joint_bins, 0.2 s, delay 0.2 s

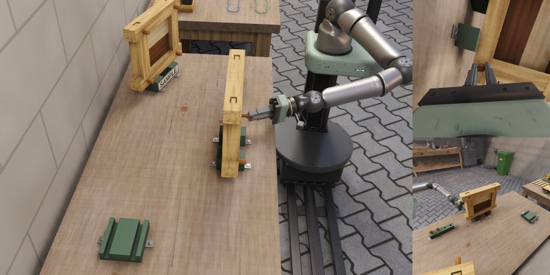R joints -41 100 -80 106 -23 1 17, 603 -302 73, 38 -92 -11, 34 3 94, 16. Torso joints 413. Base. Camera 1828 -258 1006, -75 -12 -65, -17 99 0

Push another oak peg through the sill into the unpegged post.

132 129 126 126 129 125 128 0 128 128 128 128
